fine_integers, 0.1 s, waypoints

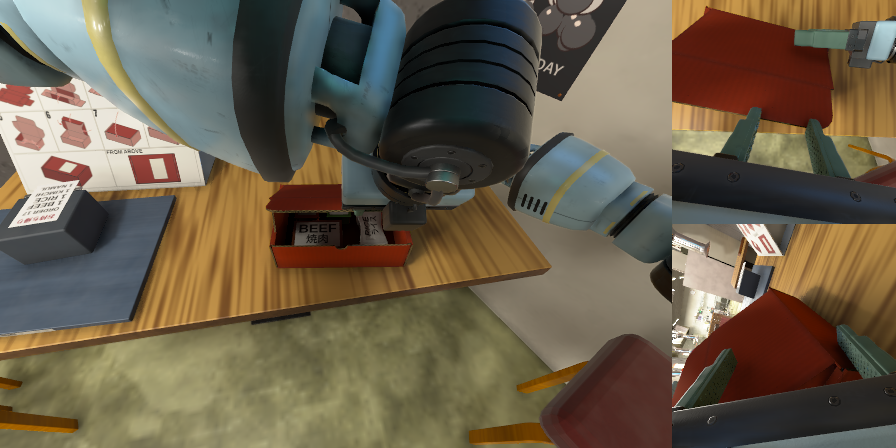R 634 -83 100, -1 94 -33, 60 -26 -76, 110. L 465 -60 207, 49 1 -87, 1 -100 -1, 50. Base. Head 0 50. Camera 225 0 457, 64 0 -77, 0 -100 0
63384,-8286,9976,-18334,-6136,-4267,10993,46493,-6009,20657,-30306,-81,-7871,4958,0,0,0,5,8737

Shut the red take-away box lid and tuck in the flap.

62561,-8195,9790,-18071,-7029,-5030,10992,45352,-6020,15798,-29713,-74,-10036,4967,0,12,6,-52,8754
